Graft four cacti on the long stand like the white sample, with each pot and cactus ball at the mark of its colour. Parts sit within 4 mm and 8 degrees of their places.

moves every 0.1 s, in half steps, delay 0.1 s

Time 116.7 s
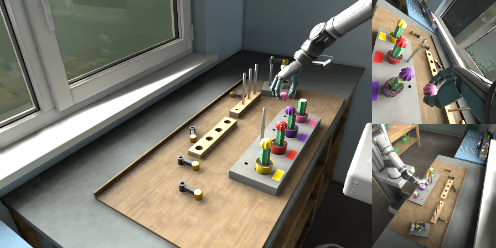C531 R580614479499600500400499491026t512521605i520559605m505559605e641523431

R583498528500526498500
R559506519500518498500t501509498i500496499m500496499
R533508512500510498500t501507498m500497499
hold
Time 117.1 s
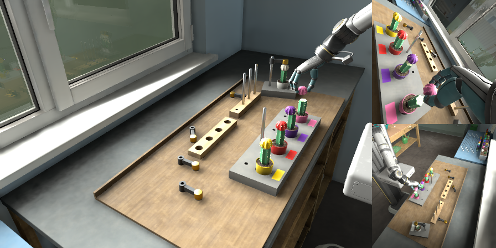C531 R595613484500600500400500507026t512521605i520559605m505559605e642522424

R503502504500502500500
hold
hold
R500500500
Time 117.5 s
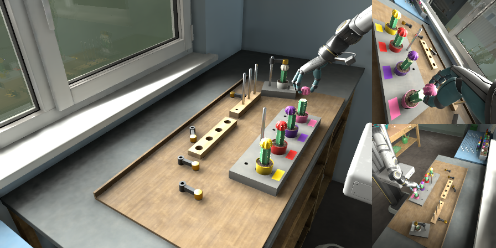C531 R597613484500600500400500510026t512520604i520559605m505559605e642522424

hold
R500502500
R498508502
R498514502
R498520502
R500524502
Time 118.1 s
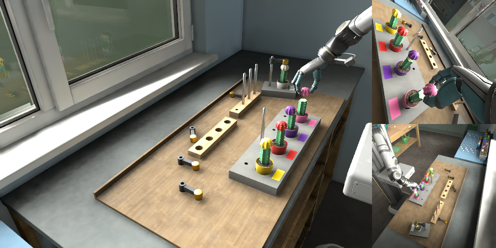C531 R597614484500600500400500510026t512520604i520559605m505559605e643522425

R500524502
R500522500
R500516500
R500510500
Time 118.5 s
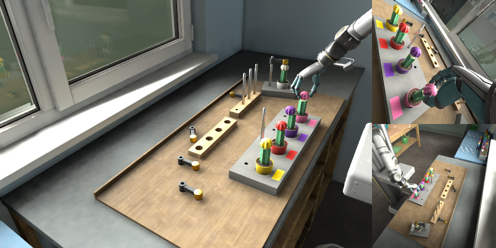C531 R597618485500600500400500510026t512520604i520559605m505559605e643522428

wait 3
R498500502
Rt501504500i500498500m500498500
Rt500501500i500499500m500499500
Rt500499500i500501500m500501500
R500498500t500499500i500502500m500502500
